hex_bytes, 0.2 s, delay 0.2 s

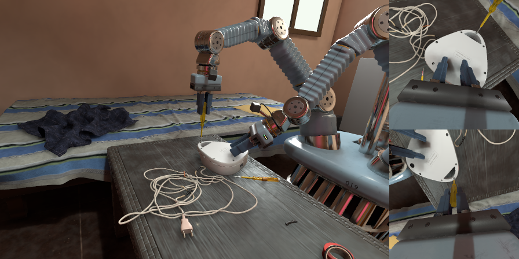R 44 196 759, 0 100 0, -94 0 -34, 16. L 154 300 681, -74 66 12, 17 0 99, 33. Camera 763, 2 33 94, 100 -6 0

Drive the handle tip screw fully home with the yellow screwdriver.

7F98017FF80C8002C5FFF800800800800800800A69
